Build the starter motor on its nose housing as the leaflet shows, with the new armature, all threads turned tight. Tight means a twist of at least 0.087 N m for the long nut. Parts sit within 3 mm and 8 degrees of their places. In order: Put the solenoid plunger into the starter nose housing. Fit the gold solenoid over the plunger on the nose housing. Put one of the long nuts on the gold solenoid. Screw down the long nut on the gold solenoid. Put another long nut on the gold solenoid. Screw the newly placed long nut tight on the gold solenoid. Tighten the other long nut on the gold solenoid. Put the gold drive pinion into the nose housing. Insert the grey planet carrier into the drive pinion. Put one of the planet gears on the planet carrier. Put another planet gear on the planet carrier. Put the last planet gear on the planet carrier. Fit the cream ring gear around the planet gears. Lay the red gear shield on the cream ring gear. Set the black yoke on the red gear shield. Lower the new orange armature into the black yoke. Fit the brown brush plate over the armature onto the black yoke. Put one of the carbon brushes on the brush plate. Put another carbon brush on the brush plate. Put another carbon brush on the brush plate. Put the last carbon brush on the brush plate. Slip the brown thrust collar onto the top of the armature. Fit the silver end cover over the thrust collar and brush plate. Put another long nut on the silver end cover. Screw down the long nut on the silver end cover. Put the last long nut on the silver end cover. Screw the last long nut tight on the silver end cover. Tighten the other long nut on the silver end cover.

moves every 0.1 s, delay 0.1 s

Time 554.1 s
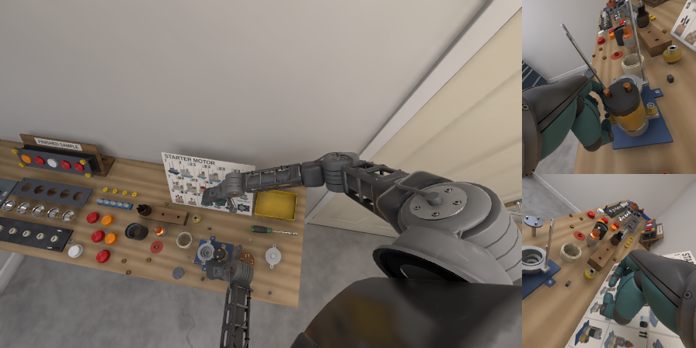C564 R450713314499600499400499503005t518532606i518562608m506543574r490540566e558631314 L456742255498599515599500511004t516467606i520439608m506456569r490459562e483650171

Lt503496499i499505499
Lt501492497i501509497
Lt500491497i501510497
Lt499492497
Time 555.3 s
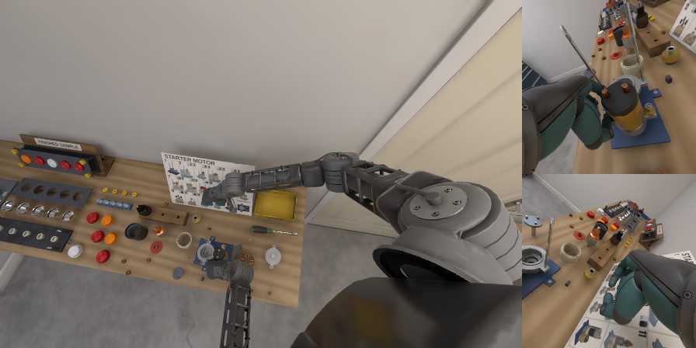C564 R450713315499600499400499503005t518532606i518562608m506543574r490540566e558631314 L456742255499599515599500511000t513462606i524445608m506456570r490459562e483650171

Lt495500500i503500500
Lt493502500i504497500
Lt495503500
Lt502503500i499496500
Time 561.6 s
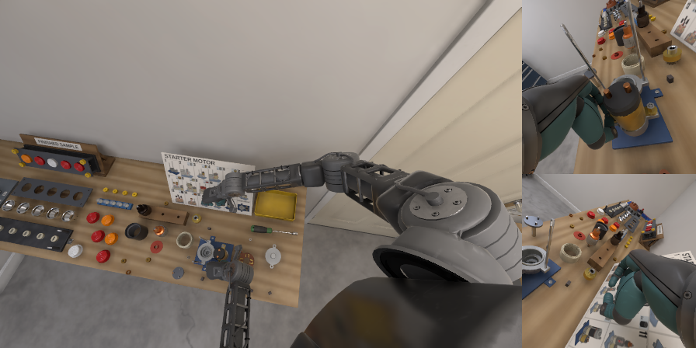C564 R450714314499600499400499503005t518532606i518562608m506543574r490540566e558631314 L456742255498599515599500511000t518463605i519442608m507456569r490459561e483650171

Lt498492497i502509496
Lt498492496
Lt497491496
hold
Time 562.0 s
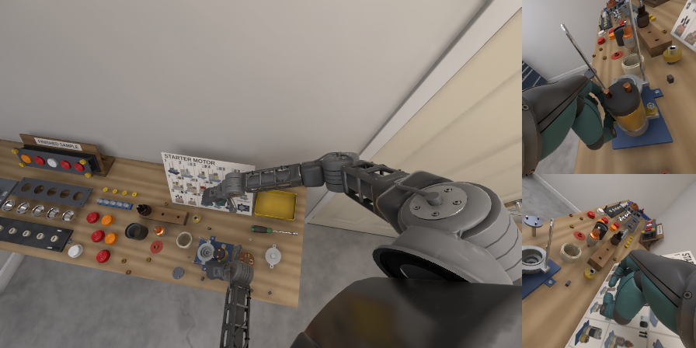C564 R450714314499600499400499503005t518532606i518562608m506543574r490540566e558631314 L456742255498599515599500511000t516463606i522443608m507456570r490459562e483650171

Lt497490497i500510496
hold
Lt500492497i500508496
Lt498496498i501503498
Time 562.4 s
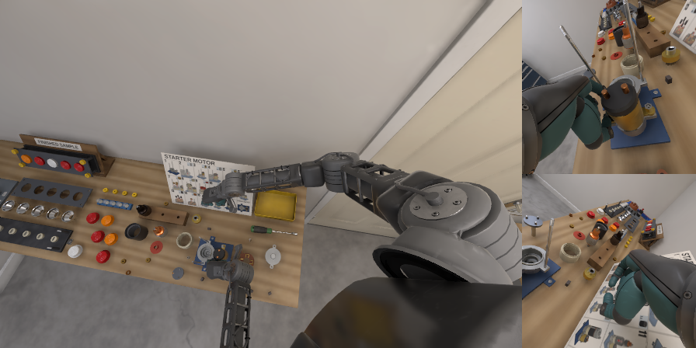C564 R450714314499600499400499503005t518532606i518562608m506543574r490540566e558631314 L456742255498599515599500511000t514462606i524446608m507456570r490459562e483650171

Lt494500499i503499499
Lt492502499i503497500
Lt497502499i502496500
Lt503503500i497495500
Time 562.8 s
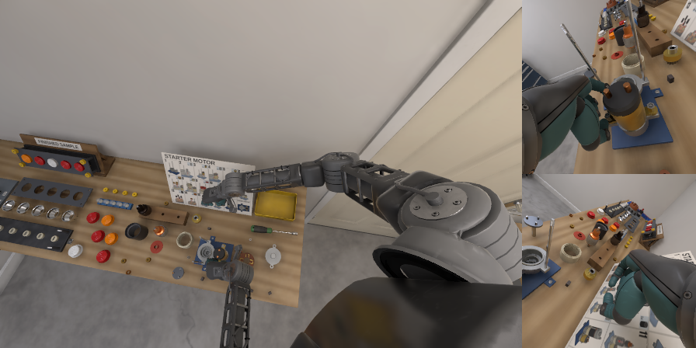C564 R450713314499600499400499503005t518532606i518562608m506543574r490540566e558631314 L456742255498599515599500511000t507463605i528443608m507456570r490459562e483650171

Lt508503500i493495500
Lt509503500i492497500
Lt499500500i501500500
Lt501502501i499499500m500501503r500501503
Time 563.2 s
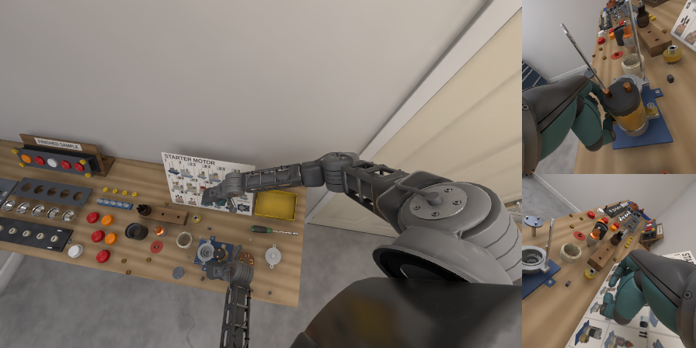C564 R450713314499600499400499503005t518532606i518562608m506543574r490540566e558631314 L456742255498599515599500511003t515466605i521439608m507456570r490459562e483650171

Lt503503501i497499500m500501505r500501505
Lt504500501i496502500
Lt502495500i498505500
Li500505500
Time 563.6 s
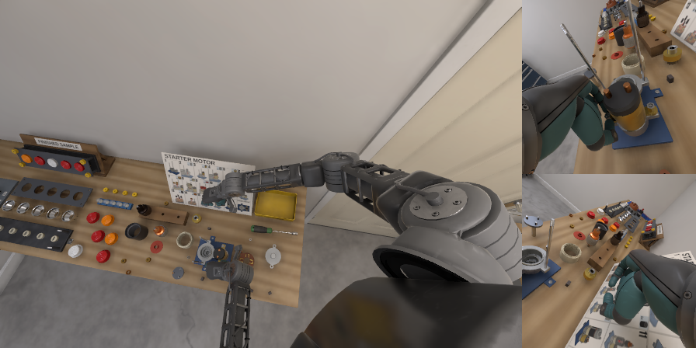C564 R450713314499600499400499503005t518532606i518562608m506543574r490540566e558631314 L456742255498599515599500511002t517466607i518441608m507457574r490460566e483650171

Li500505500
Lt500501499i500501499
Lt501499498i501503498m500500498r500500498
Lt501496497i501505496m500500497r500500497
Lm500500497r500500497
Lt500495498i501506497m500500497r500500497
Lm500500497r500500497
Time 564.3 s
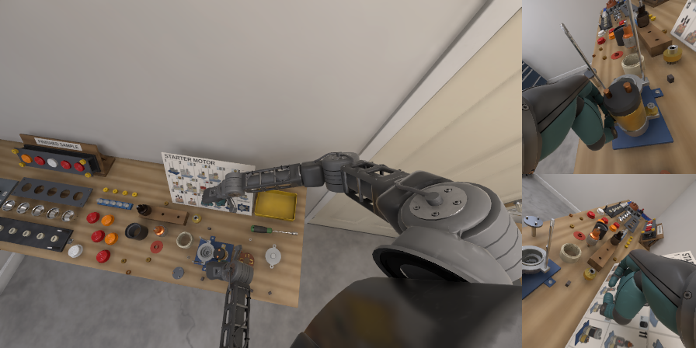C564 R450713314499600499400499503005t518532606i518562608m506543574r490540566e558631314 L455742255498599515599500511000t518464606i518443607m507457571r490460563e483650171

Lm500500497r500500497
Lm500500497r500500497
Lm500500497r500499497
hold
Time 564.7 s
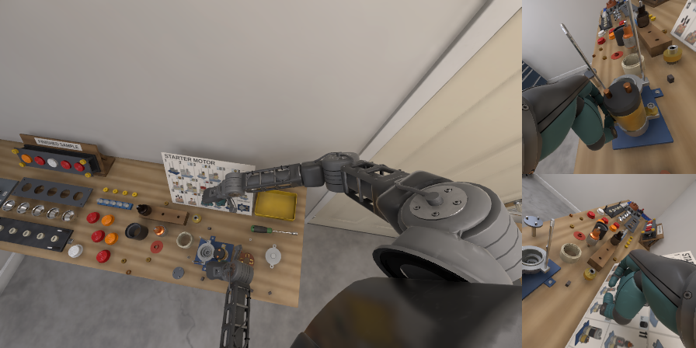C564 R450713314499600499400499503005t518532606i518562608m506543574r490540566e558631314 L456742255498599515599500511000t518464606i519443608m507457567r490460559e483650171

Lm500500497r500499498
hold
hold
Lm500499499r500499499
hold
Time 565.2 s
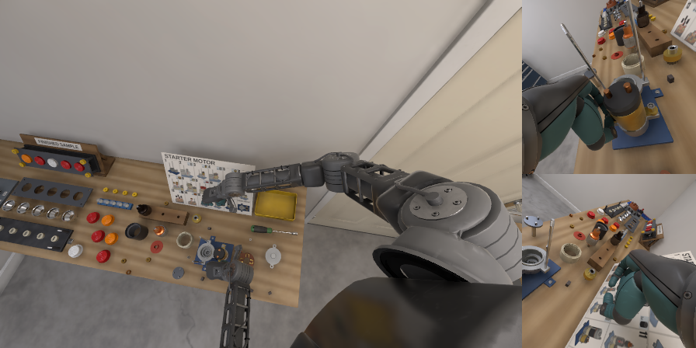C564 R450713314499600499400499503005t518532606i518562608m506543574r490540566e558631314 L456742255498599515599500511000t518464606i519443608m507456563r490458556e483650171

hold
Li501505498m500500501r500500501
Lt500501499i500497499m500501502r500501502
Lt500503500i500495500m500501503r500501503
Lm500500503
Lt501502500r500500502
Li499499500m500500502r500500502
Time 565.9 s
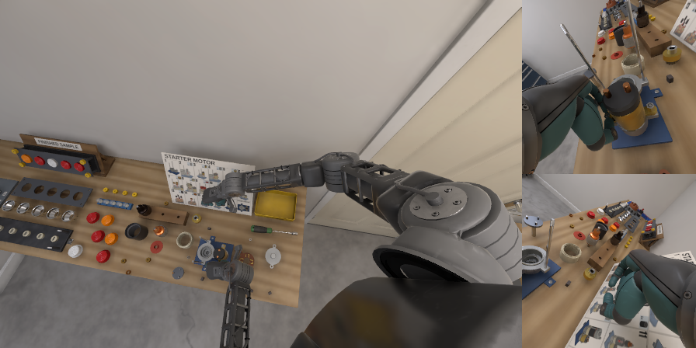C564 R450713314499600499400499503005t518532606i518562608m506543574r490540566e558631314 L456742255498599515599500511004t518467606i519438608m507456567r490459559e483650171

Lt501500500m500500502
Lt501498500i500503500
Lt500494499i501508498m500500501r500500501
Lt500491497i502511497m500500501
Lt499492497i502509497
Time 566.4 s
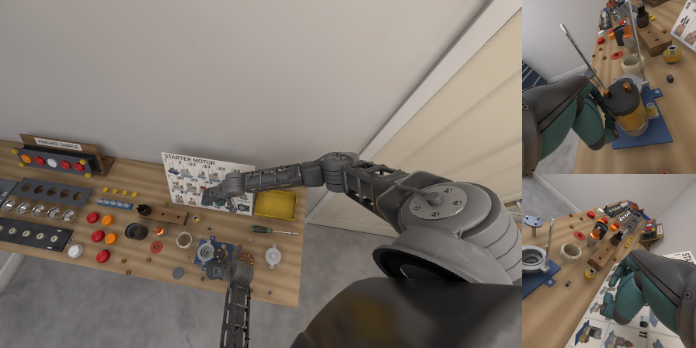C564 R450714314499600499400499503005t518532606i518562608m506543574r490540566e558631314 L456742255498599515599500511000t519464605i518442607m507456569r490459561e483650171

hold
Lt498492497m500500501r500501501
Li501508496
Lt498492497i502509496
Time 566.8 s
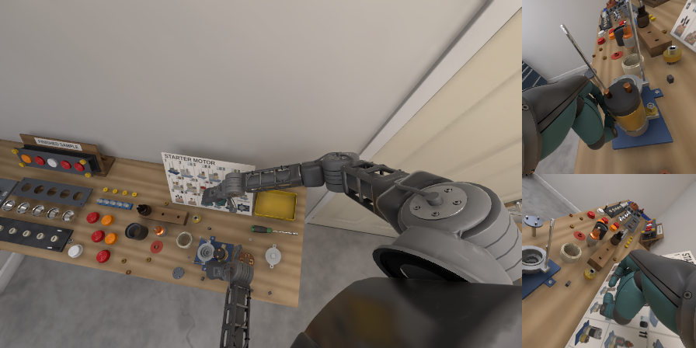C564 R450714314499600499400499503005t518532606i518562608m506543574r490540566e558631314 L456742255498599515599500511000t518463606i519443608m507456570r490459562e483650171

Lt497491496
hold
Lt498490496i500509495
Lt498490496
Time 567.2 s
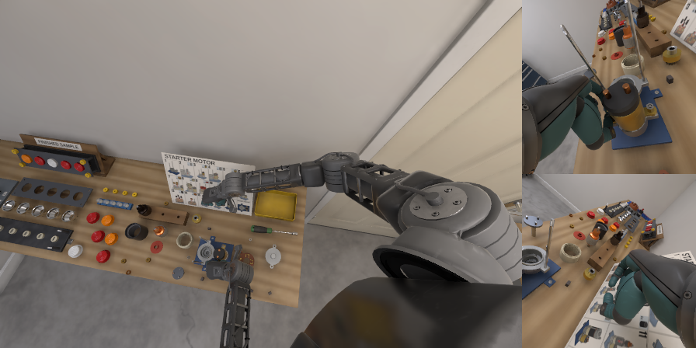C564 R450713315499600499400499503005t518532606i518562608m506543574r490540566e558631314 L456742255498599515599500511000t515463606i523444609m507456570r490460563e483650171

Lt500493498i499506497
Lt497497498i500503498
Lt494501499i503499499
Lt493502499i504497500
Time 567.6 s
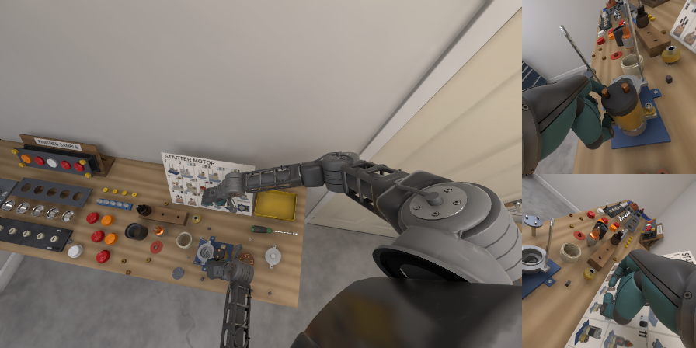C564 R450713314499600499400499503005t518532606i518562608m506543574r490540566e558631314 L456742255498599515599500511000t513462606i525446608m507456570r490460563e483650171

Lt497502499i502496500
Lt503503500i497495500
Lt508503500i493495500
Lt509503500i492497500
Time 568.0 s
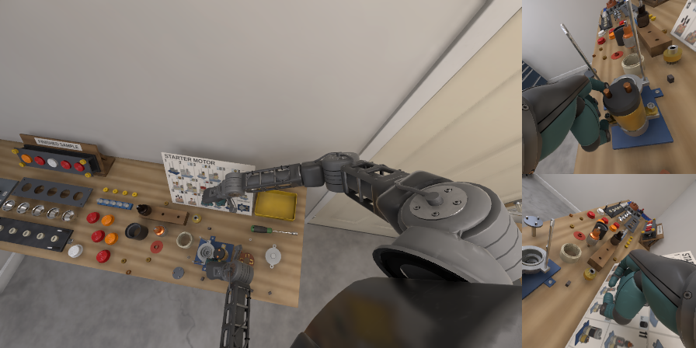C564 R450713314499600499400499503005t518532606i518562608m506543574r490540566e558631314 L456742255498599515599500511001t511465605i526440607m507456570r490460563e483650171

Lt499500500i501500500
Lt501502501i499499500m500500503r500500502
Lt502502501i497499500m499500504r500500504
Lr500500503
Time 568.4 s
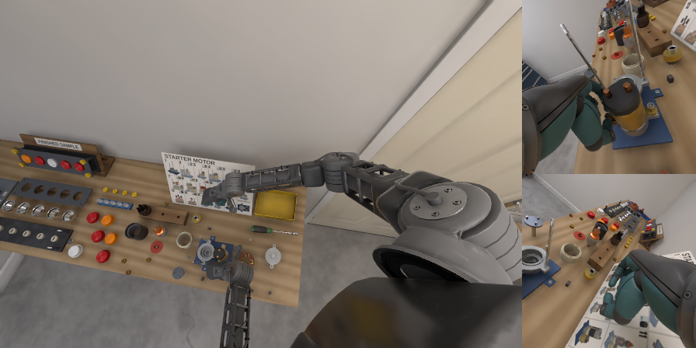C564 R450713314499600499400499503005t518532606i518562608m506543574r490540566e558631314 L456742255498599515599500511004t515467606i522438608m507457572r490460564e483650171

L500500500500506500500i498500500m500500501
L499500500500513500500t500497500i499503500
L499500499500512500500t500495500i500505500
L500500500i500505500
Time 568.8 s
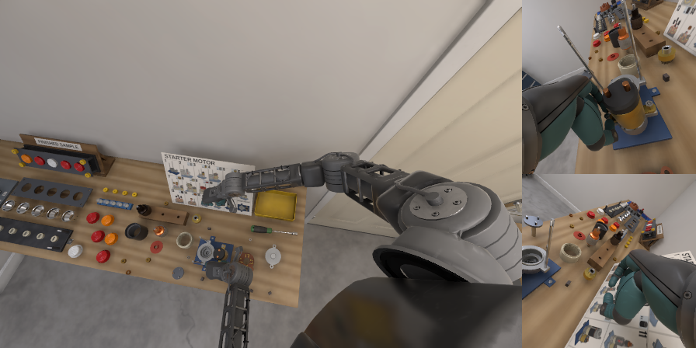C564 R450714314499600499400499503005t518532606i518562608m506543574r490540566e558631314 L455742255500599515600500500003t517466606i518439608m506457574r490460566e481650168

Lt500502500i500505500
Lt500501499i500502499
Lt501490494i502510494m500500498r500500498
Lt503481488i504517487m500500497r500500497
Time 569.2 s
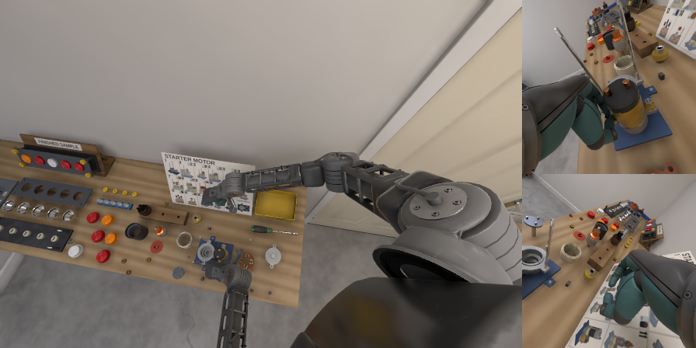C564 R450713314499600499400499503005t518532606i518562608m506543574r490540566e558631314 L455742255500599515600500498001t517466606i518443608m506457574r490460566e480650167

Lt503478486i505520485m500500497r500500497
Lm500500497r500500497
Lt503477485i505522484m500500497r500500497
Lm500500497r500500497
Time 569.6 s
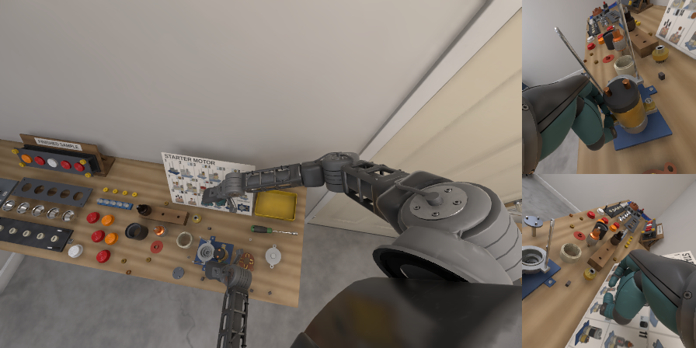C564 R450714314499600499400499503005t518532606i518562608m506543574r490540566e558631314 L455742255500599515600500498000t517464606i518443608m507456570r490459562e481650167

Lm500500497r500499497
hold
L500501501500501500500i505522483m500500497r500499497
L500501501500507500500
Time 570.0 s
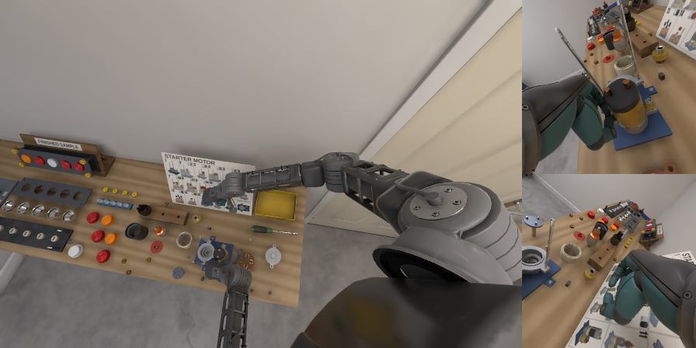C564 R450714314499600499400499503005t518532606i518562608m506543574r490540566e558631314 L455742255500599515600500498000t517464606i519443608m507456566r490459558e481650167

L500501501500514500500
L500501501500519500500m500499498r500499499
L500501501500520500500
L500501501500514500500
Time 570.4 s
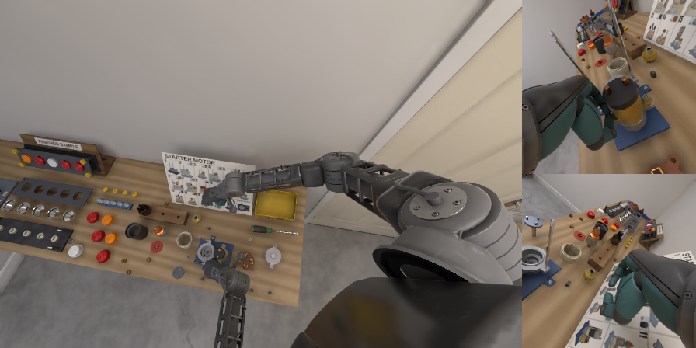C564 R450714314499600499400499503005t518532606i518562608m506543574r490540566e558631314 L455742255503599515598500478000t517464606i519443608m507456563r490458556e476649162

hold
hold
L500501501500506499500
L500501501500512499500e485497494
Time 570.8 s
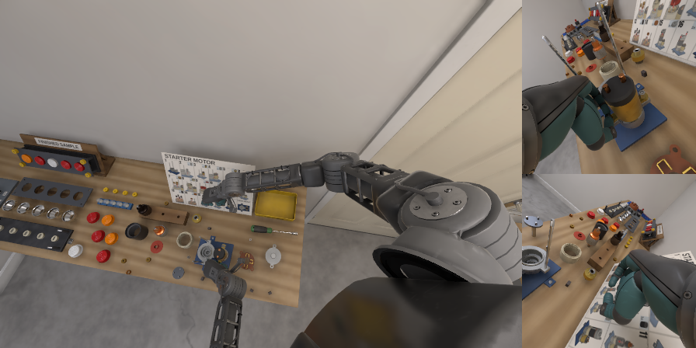C564 R450714314499600499400499503005t518532606i518562608m506543574r490540566e558631314 L455742255504599514595500470000t517464606i518443608m507455563r490457556e474649161

L500501501500515500500
L500501501500514500500
L500501502500509500500
hold
